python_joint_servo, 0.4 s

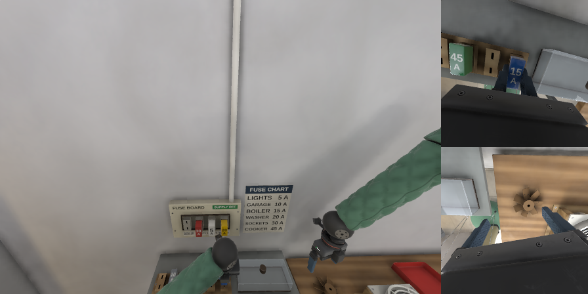R joints -27 127 -25 134 75 -27 54, 413 -527 1025, 0 0 -100, 0 -100 0, 110. L joints 31 11 -65 118 24 -111 60, 517 -146 955, 21 -5 -98, -24 -97 0, 24. Torso joints 868. Camera 151 -32 1667, 90 -25 -35, -27 -96 0
right.servo_j([-0.473, 2.225, -0.434, 2.347, 1.317, -0.478, 0.948])
right.gripper.move(0.110)
left.servo_j([0.536, 0.199, -1.133, 2.056, 0.426, -1.933, 1.050])
left.gripper.move(0.024)
torso.move(0.868)

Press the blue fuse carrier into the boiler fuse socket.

right.servo_j([-0.471, 2.227, -0.435, 2.348, 1.318, -0.478, 0.948])
left.servo_j([0.570, 0.227, -1.185, 2.166, 0.275, -1.895, 1.080])
left.gripper.move(0.000)
